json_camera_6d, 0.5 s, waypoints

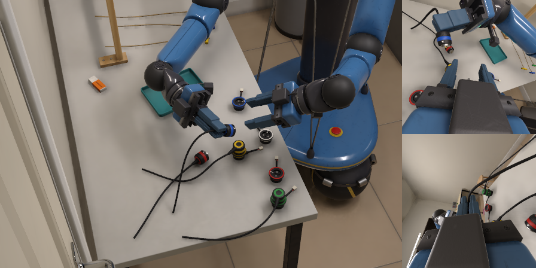R 39 -9 1561, 64 61 -47, -36 78 51, 8. L 124 -50 1621, -83 20 52, 10 -87 49, 52. Camera 1311, -4 -66 -75
{"right": {"position": [0.039, -0.009, 1.561], "rotation": [-0.677, 0.156, -0.719, -0.362, 0.780, 0.510], "gripper": 0.008}, "left": {"position": [0.124, -0.050, 1.621], "rotation": [-0.548, -0.459, -0.699, 0.096, -0.865, 0.492], "gripper": 0.052}}

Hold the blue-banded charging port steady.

{"right": {"position": [0.039, -0.009, 1.560], "rotation": [-0.677, 0.156, -0.719, -0.362, 0.781, 0.510], "gripper": 0.000}, "left": {"position": [0.118, -0.104, 1.752], "rotation": [-0.624, -0.720, -0.303, 0.499, -0.666, 0.554], "gripper": 0.052}}
